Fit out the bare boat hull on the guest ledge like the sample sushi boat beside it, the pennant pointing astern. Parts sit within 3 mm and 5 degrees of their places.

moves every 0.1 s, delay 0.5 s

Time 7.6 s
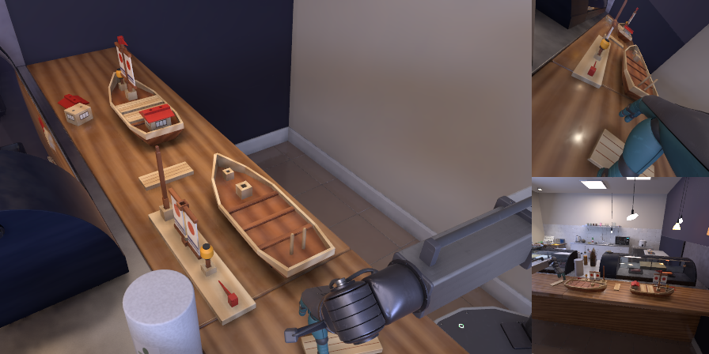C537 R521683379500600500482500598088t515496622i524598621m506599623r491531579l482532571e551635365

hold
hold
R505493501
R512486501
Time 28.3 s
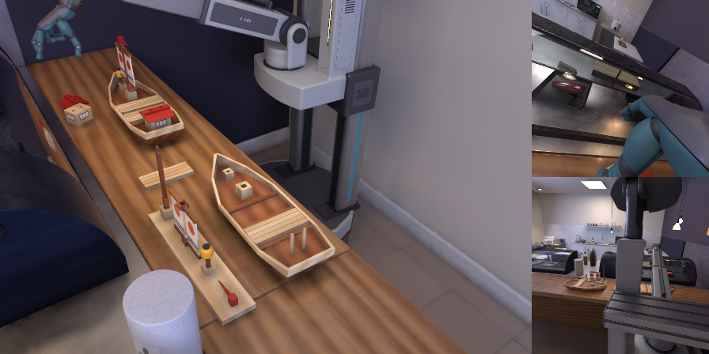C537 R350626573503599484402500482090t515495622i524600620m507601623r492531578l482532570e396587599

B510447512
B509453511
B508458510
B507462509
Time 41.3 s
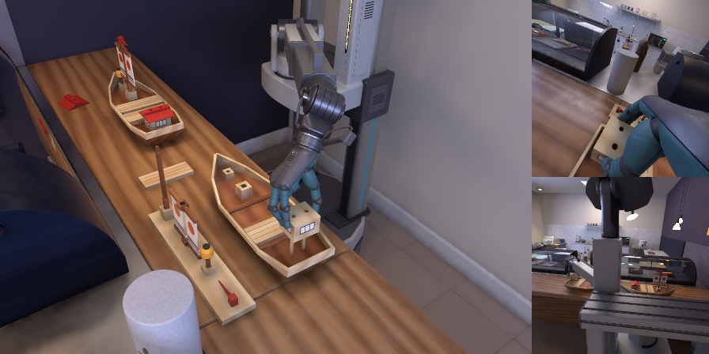C537 R516655430519594472415501447059t515509622i523583623m507583623r492529564l483531557e528615486

R499504501
R499504501
R499504500
R499505500
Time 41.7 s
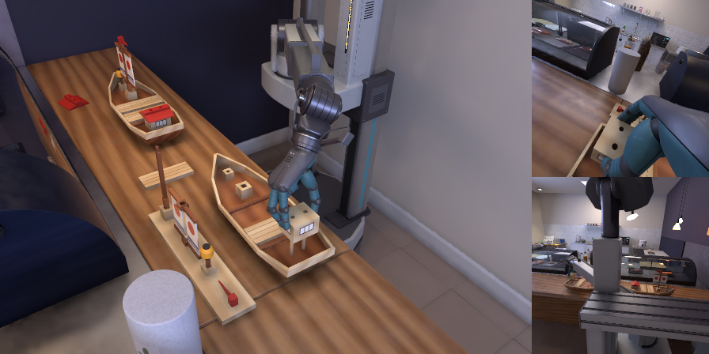C537 R516656430520594473416502446059t515509622i523583623m507583623r492529564l483531557e527615486

R499505500
R498505500
R498505500
R498505500
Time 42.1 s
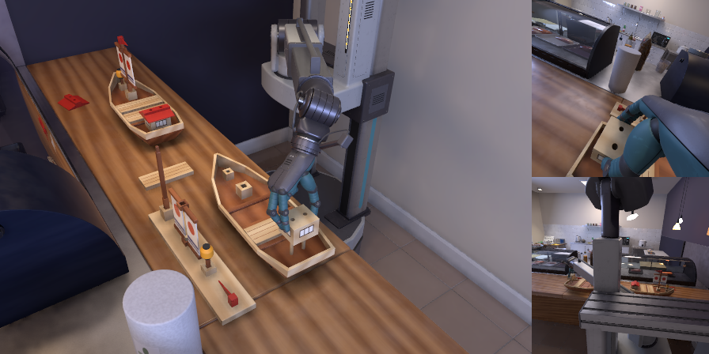C537 R516658430520594473416502446059t516509622i523583623m507583623r492529564l483531557e527617486

R499505500
R499505500
R498505501
R498505501
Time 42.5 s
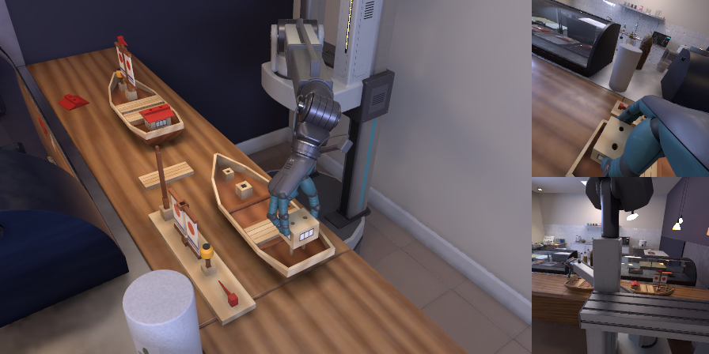C537 R516660430520594473416502446059t516509622i523583623m507583623r492529564l483531557e527619486

R498505500
R499506500
R499506500
R499505500t500518497i500493500m499491499
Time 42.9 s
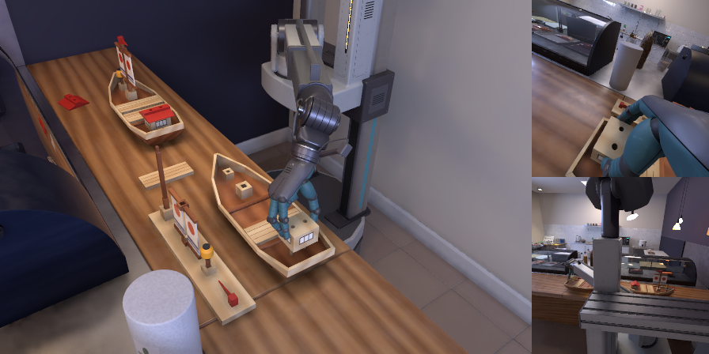C537 R516663429520594473416502446059t516509622i523583623m507583623r492529564l483531557e527621486

R498504500
R498505500
R498506500
R498506500
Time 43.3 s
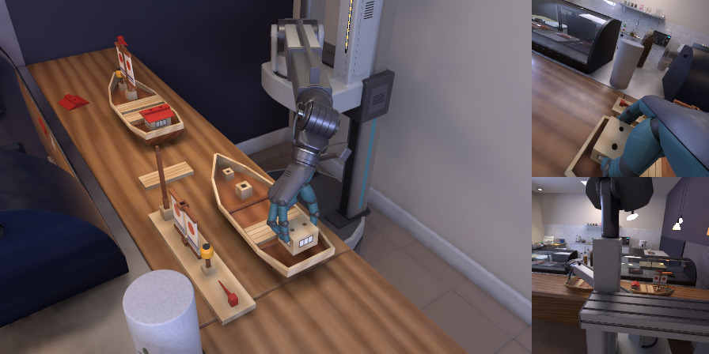C537 R516665430520594473416502446059t516509623i523583623m507583623r492529564l483531557e527623486

R498505500
R498505500
R498505500
R498505500
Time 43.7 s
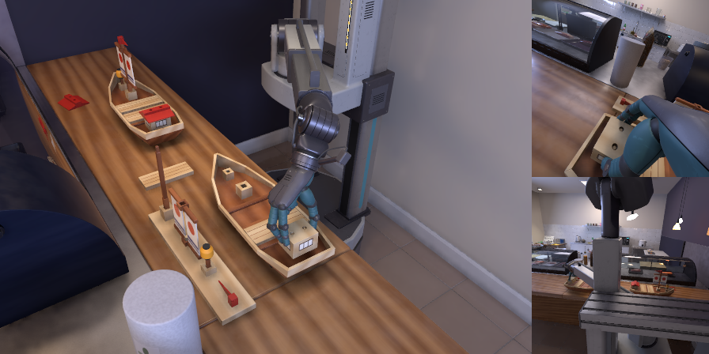C537 R516668430520594473416502446059t516509622i523583623m506583623r492529564l483531557e527625487

R498504500
R498504500
R498503500
hold
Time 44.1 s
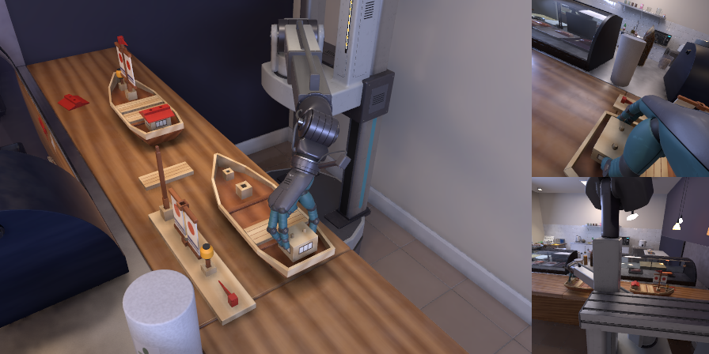C537 R516670430520594472416502446059t516509622i523583623m506583623r492529564l483531557e527627487

R498499500
Rt499518497
hold
hold
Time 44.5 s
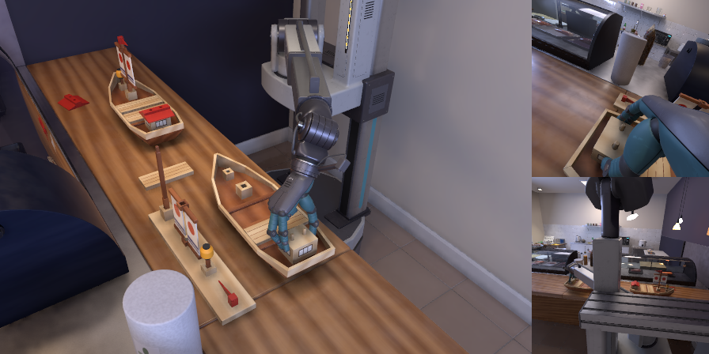C537 R516672430520594472416502446059t516509622i524583623m506583623r492529564l483531557e527629487

R498500500
hold
Rt499510499i500496500m500495499
R498499500t500501500i500499500m500499500r500500499
Rt500499500i500501500m500501500r500500499
Rr499500500
Rt500499500i500501500m500501500r499500500
Ri500502500m500502500r500501500
Rt500496500i500504500m500504500r501500500
R499498500t500500499i500501500m500501500
R499492500t500497499i500502500m500504500l500500501
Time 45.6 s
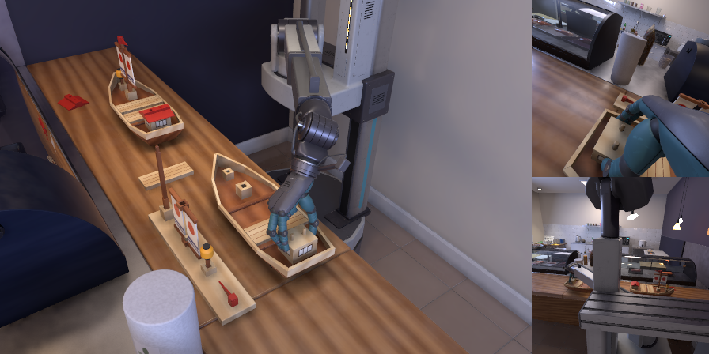C537 R516671430520594472416502446062t515508623i524584623m506584623r493529564l483531557e527629487

R499483500t500496499i500506499m500507500r499501506l500500502
R499474500t500492500i500510498m500510500r499501507l500500509
R499467500t500491500i500512497m500512500r499501509l500501507
R499470500t500490500i500511497m500511500r499502508l499501507
R499478500t500492500m500509500r499501503
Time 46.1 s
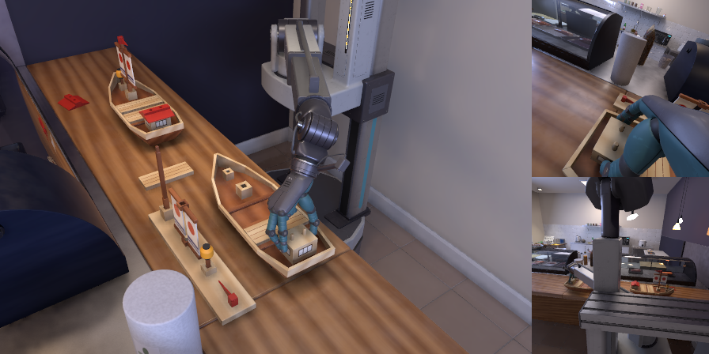C537 R516671429520594472416502446068t515504623i524588623m506587623r493529565l483531557e527628487

R499489500r499501504l500501506
Rl500501505
Rl500501502
Rl500500502
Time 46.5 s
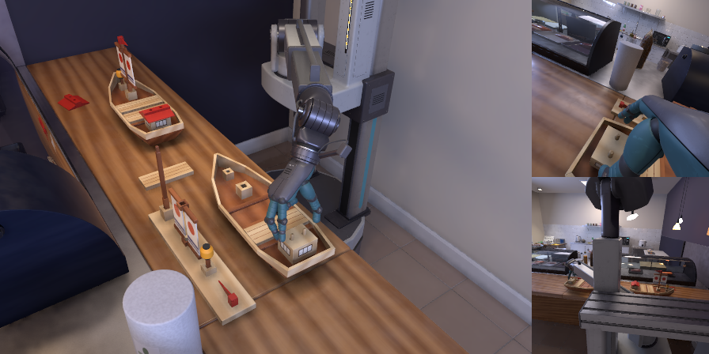C537 R516661429520594472416502446083t515498622i524596621m506596623r492530572l483531563e527620486

hold
B499494500
B496483500
B493470500
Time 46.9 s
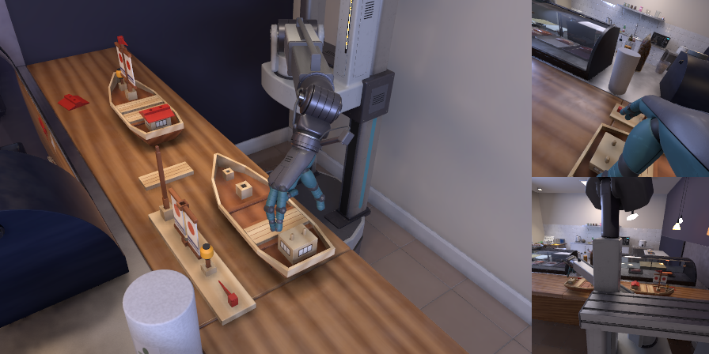C537 R516655429520594473416502446093t515490622i524603619m506605623r491531578l482532569e527615486

B491458500
B489448500
B487442500
B487439500
B487438500
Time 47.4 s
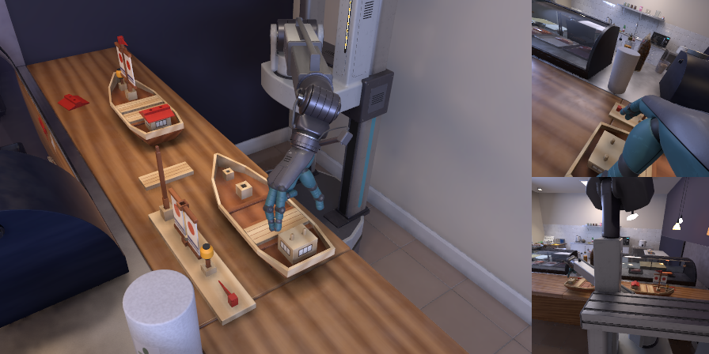C537 R515656432520594473416502446093t515490622i524603619m506605623r491531579l482532570e525615489

B487441499
B488447499
B490456500
R499500499 B493467501
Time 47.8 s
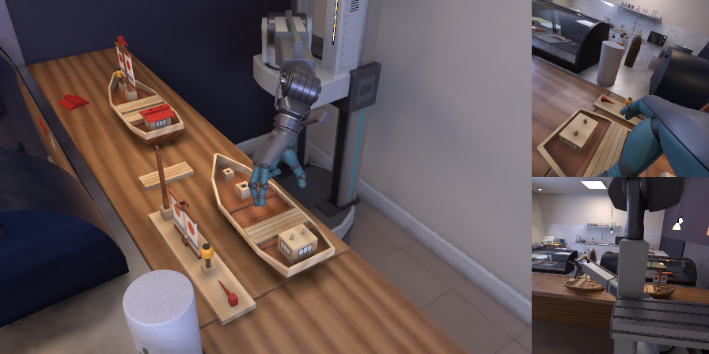C537 R506655452520594473416502446093t515490622i524603619m506605623r491531579l482532570e517614509

B496480500
hold
hold
hold
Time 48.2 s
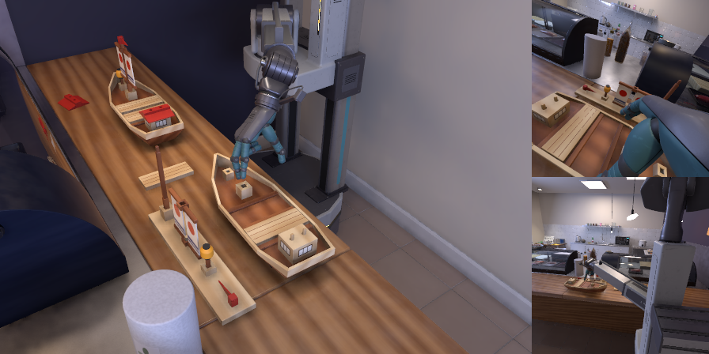C537 R496655475520594472416502446093t515490622i524603619m506605623r491531579l482532570e507615532

hold
hold
hold
hold
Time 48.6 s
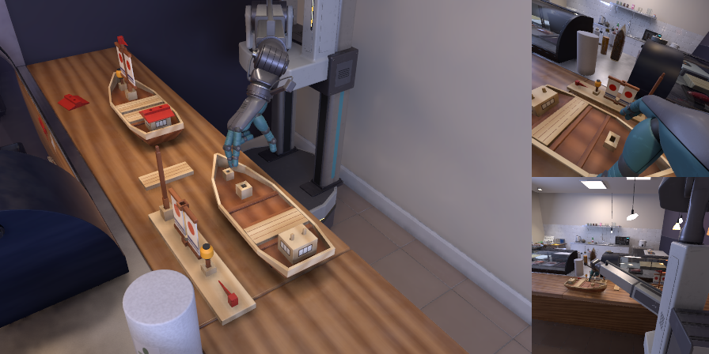C537 R492655484520594472416502446093t515490622i524603619m506605623r491531579l482532570e503615541

R499489500
R496479501
R482475503502497501500
R465477504505493503500
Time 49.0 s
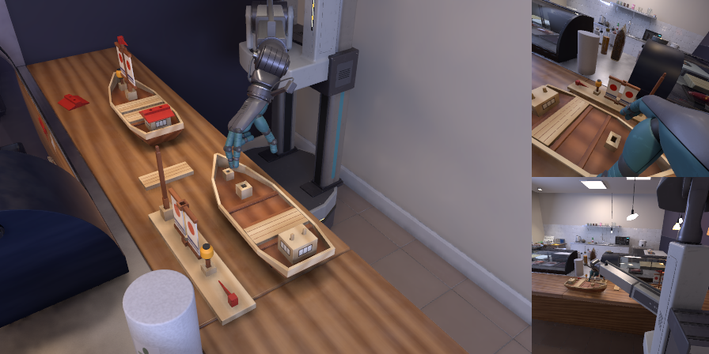C537 R492655484520594472416502446093t515490622i524603619m506605623r491531579l482532570e503615541

R453481506506491504500
R448488509506490504500
R445492511505490504500
R445494512505490505500
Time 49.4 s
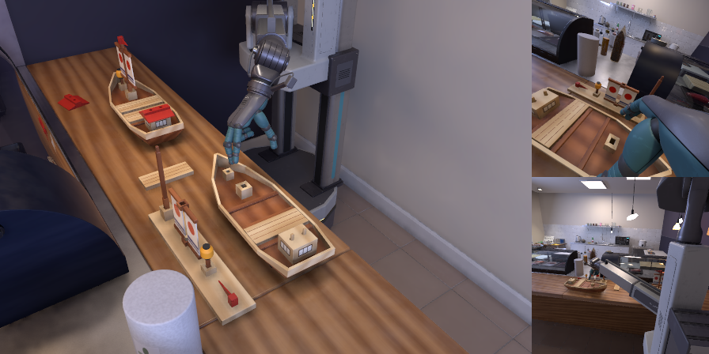C537 R492651484520594472416502446093t515490622i524603619m506605623r491531579l482532570e503611541

R446496513505489505500
R446497514504489504500
R446497515504490504500
R447497516503490505500
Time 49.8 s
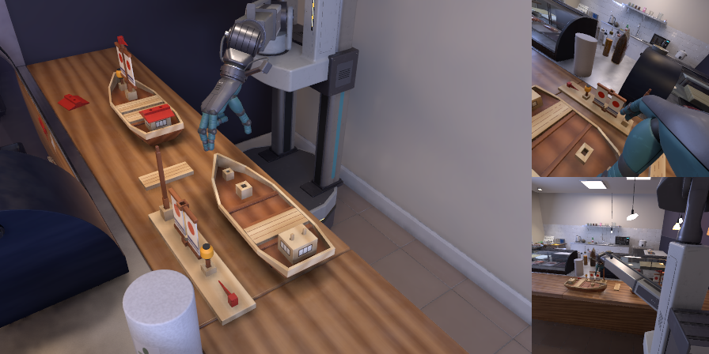C537 R474643487518597482423503436093t515490622i524603619m506605623r491531579l482532570e486603541

R448498517503490505500
R447499519503490505500
R448500521503490505500
R449500522502490505500
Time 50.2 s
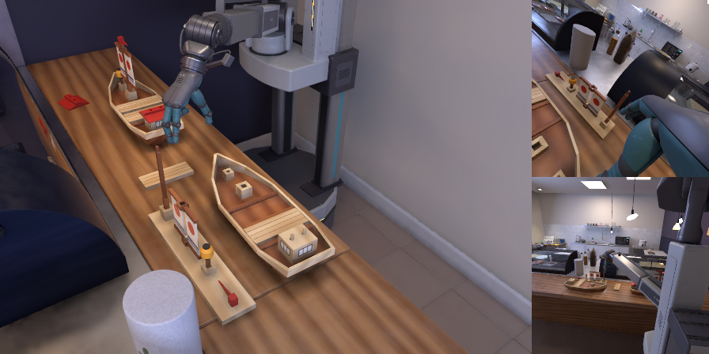C537 R451642494514599492434503425093t515490622i524603619m506605623r491531579l482532570e465600544

R449500524502490505500
R450500525502490505500
R451501526503491504500
R452501528503491504500
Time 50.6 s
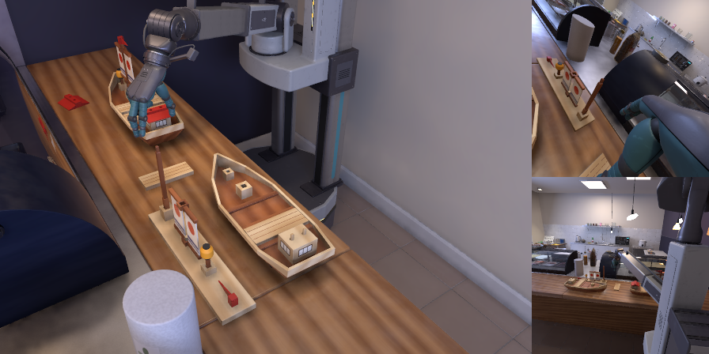C537 R429641501507600499446503416093t515490622i524603619m506605623r491531579l482532570e446599550

R453502529502490505500
R453502531502490505500
R455503532502490504500
R456503533502490504500
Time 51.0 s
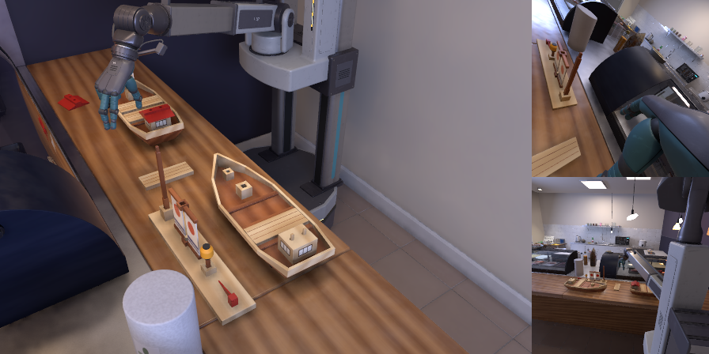C537 R408641512500600503459502409093t515490622i524603619m506605623r491531579l482532570e427599559

R458503535502490504500
R459504537503490504500
R460505539503490504500
R461505540502489504500
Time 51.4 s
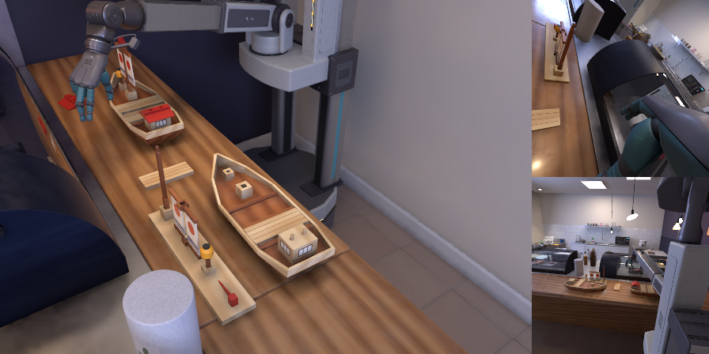C537 R388642524492600506472504404093t515490622i524603619m506605623r491531579l482532570e409599569

R463505542502489503500
R464506543502489503500
R466507545502488502500
R469508546502487502500
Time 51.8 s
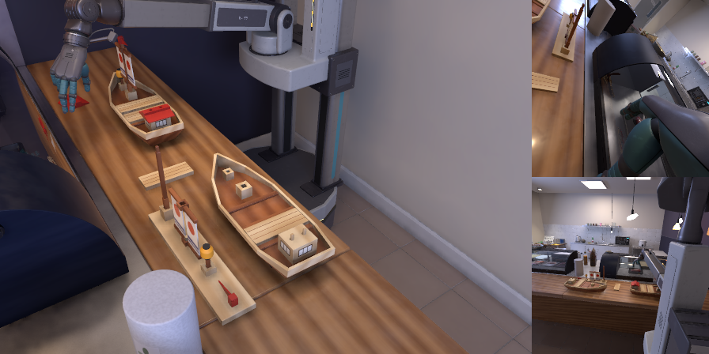C537 R370644539485599508487506401093t515490622i524603619m506605623r491531579l482532570e393600581

R471508547501487502500
R473509547500487502500
R475511549500486501500
R478512550500485501500
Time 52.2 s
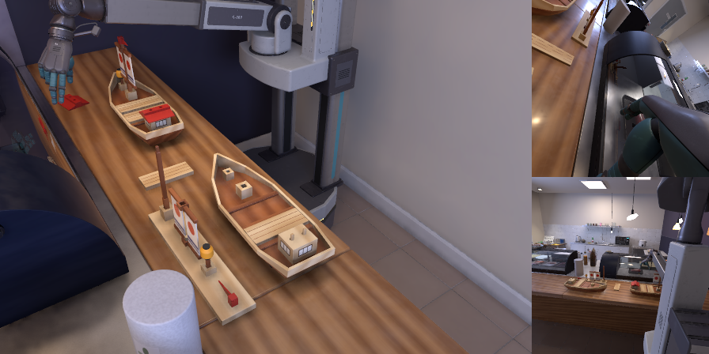C537 R354646557479597508503509400093t515490622i524603619m506605623r491531579l482532570e378602596

R480514551499484501500
R483515551498484500500
R485518552497484500500
R487521551496483500500
